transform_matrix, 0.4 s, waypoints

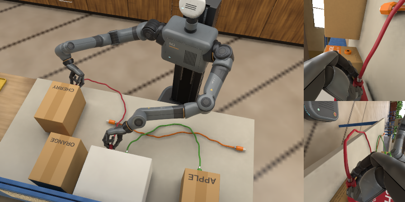R 502 -527 70, 70 8 -71, -29 94 -17, 15, tips 17 30 123, 25 62 125, 6 60 124, -14 43 56. L 740 -133 71, 70 3 -71, -17 98 -13, 15, tips 17 -28 123, 25 -61 125, 6 -58 124, -14 -43 56. Base. Camera 1124 301 1359, -48 -24 -84, -45 89 0
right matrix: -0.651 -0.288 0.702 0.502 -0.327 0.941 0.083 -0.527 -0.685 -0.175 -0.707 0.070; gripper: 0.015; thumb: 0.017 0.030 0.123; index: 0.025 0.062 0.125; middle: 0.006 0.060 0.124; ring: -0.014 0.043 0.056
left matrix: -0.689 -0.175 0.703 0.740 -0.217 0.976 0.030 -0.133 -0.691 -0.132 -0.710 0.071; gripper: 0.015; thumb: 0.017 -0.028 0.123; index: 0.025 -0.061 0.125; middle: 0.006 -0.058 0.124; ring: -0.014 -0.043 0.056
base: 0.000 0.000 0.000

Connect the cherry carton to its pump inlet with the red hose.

right matrix: -0.651 -0.287 0.703 0.507 -0.327 0.941 0.082 -0.527 -0.685 -0.177 -0.707 0.071; gripper: 0.001; thumb: 0.021 0.056 0.113; index: 0.024 0.044 0.118; middle: 0.006 0.049 0.118; ring: -0.013 0.042 0.056
left matrix: -0.689 -0.175 0.704 0.743 -0.217 0.976 0.030 -0.133 -0.692 -0.132 -0.710 0.071; gripper: 0.000; thumb: 0.020 -0.048 0.117; index: 0.024 -0.049 0.120; middle: 0.006 -0.046 0.118; ring: -0.013 -0.043 0.056
